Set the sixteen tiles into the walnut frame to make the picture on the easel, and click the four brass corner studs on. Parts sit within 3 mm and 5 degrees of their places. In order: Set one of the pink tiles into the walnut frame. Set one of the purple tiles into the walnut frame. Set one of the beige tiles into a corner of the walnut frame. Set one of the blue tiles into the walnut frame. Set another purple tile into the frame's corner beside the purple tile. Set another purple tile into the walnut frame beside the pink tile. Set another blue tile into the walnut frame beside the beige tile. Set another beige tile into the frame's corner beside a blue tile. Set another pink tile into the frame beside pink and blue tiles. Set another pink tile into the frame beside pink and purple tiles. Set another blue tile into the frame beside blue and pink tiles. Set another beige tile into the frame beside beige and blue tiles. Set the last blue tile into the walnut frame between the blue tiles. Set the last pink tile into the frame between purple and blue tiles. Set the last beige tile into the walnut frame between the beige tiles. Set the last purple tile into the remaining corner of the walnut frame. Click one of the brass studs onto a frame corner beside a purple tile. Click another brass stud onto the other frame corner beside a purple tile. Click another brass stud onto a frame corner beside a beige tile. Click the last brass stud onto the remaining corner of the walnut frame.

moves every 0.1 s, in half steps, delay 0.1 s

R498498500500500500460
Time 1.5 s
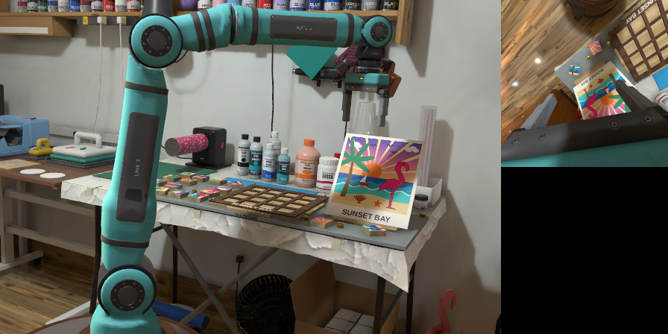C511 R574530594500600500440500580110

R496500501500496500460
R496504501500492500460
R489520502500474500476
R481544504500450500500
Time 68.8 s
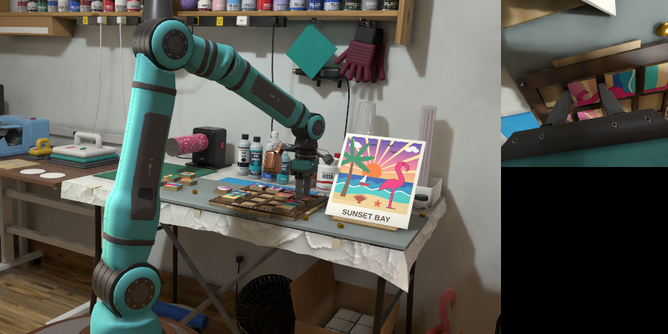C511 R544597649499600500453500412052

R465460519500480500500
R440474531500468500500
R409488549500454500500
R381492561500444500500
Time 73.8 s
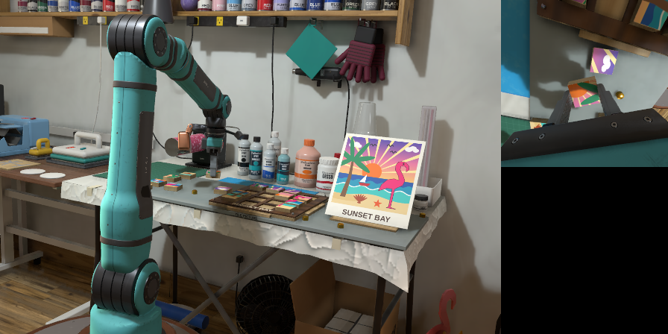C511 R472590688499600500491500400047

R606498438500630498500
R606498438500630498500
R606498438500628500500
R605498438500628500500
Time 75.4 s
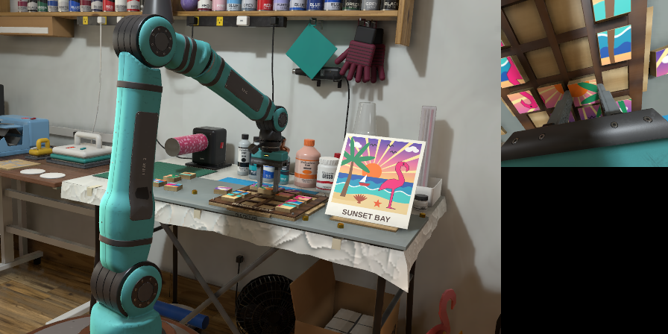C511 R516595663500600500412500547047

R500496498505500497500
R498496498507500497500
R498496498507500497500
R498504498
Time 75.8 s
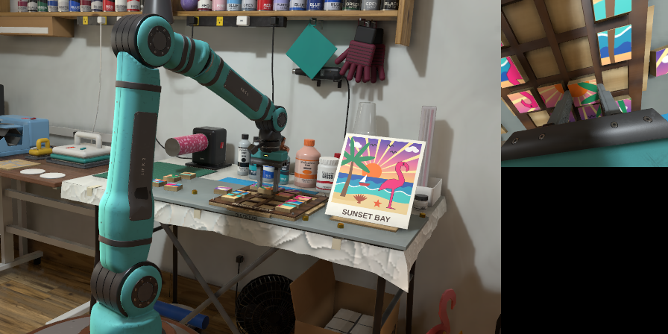C511 R516595663501600503412500547047

R500510498
R500518498
R500518498
R498514498
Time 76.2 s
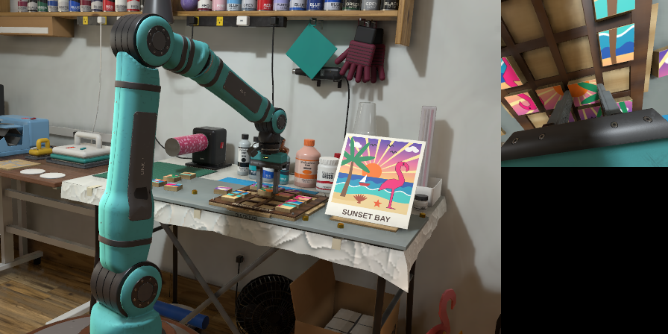C511 R516597663501600504412499547047

R498508498500500498510
R500506500500500500505
hold
R500500498500500500500
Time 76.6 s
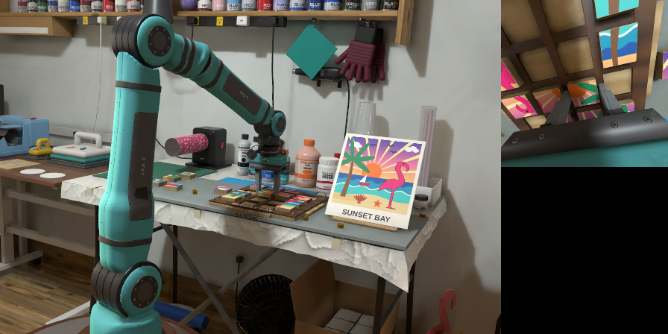C511 R516599663502600504412500547052

hold
hold
hold
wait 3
R498480500
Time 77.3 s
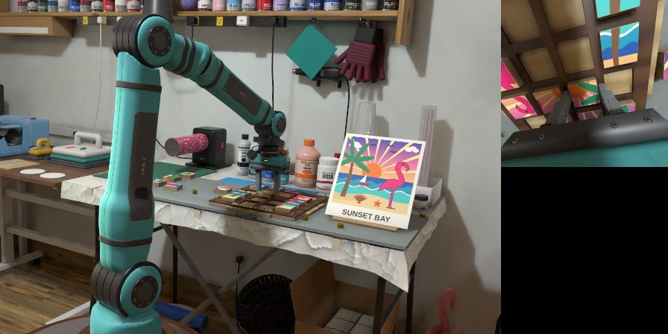C511 R516599663502600504412500547052

R498464500
R494450501500504500500
R485450501500508500506
R462462506500522500500
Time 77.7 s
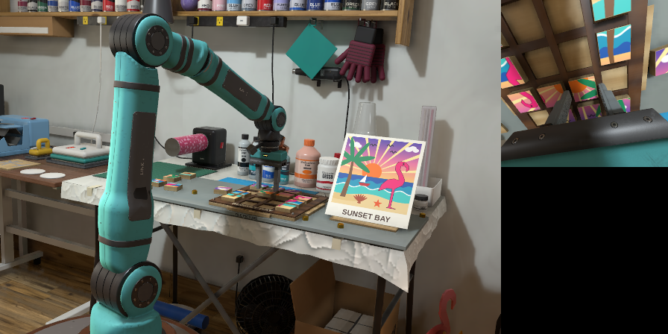C511 R516594663502600504412500548052

R436476512500538500500
R401488520500552502500
R373494526498562502500
R353498532498568502500
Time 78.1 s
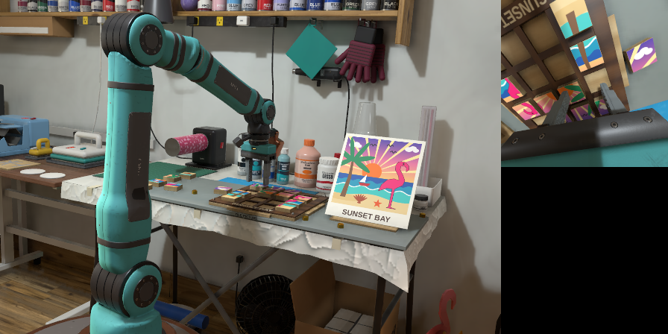C511 R505590666502600503424500565058

R344496534500572502500
R341498533500574502500
R339498533499574504500
R339498533499574504500
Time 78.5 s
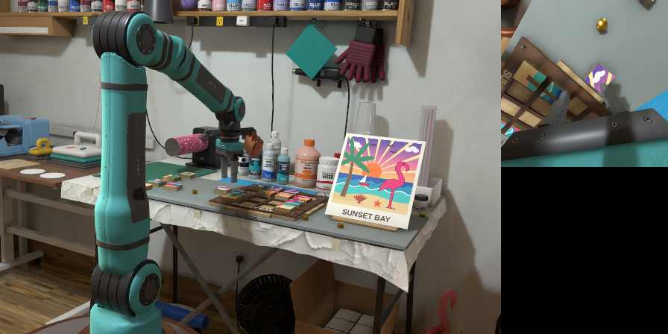C511 R481590671503600501455500589058

R339498533501574504500
R339500533501572504500
R345504530501572504500
R362512528501566504500
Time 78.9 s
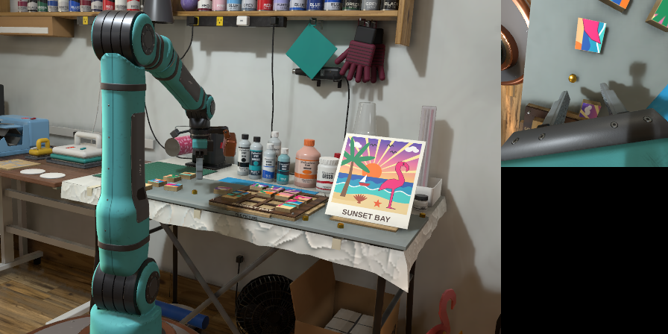C511 R456590677502600500493500600058

R386520523501560504500
R421522515501544504500
R451522507500528502500
R477516503500514502500
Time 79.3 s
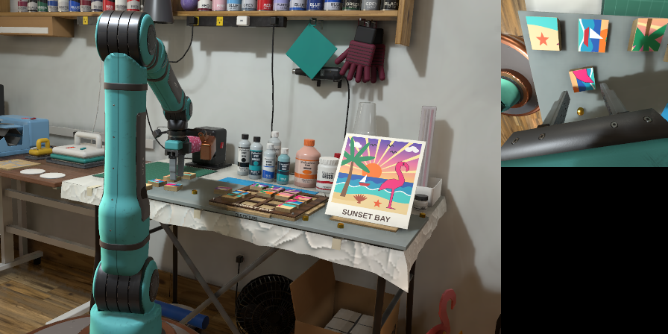C511 R439593681501600500524500597058

R489512502
hold
hold
hold
